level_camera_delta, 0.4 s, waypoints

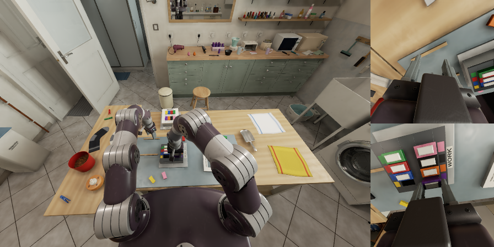R -58 760 372, 0 100 0, 100 0 4, 44. L -257 780 545, -1 100 -1, 80 0 -60, 56. Base. Camera 858, 0 76 65, 100 0 0

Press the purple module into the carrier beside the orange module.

R500502500500500500489 L500499499 B500500500
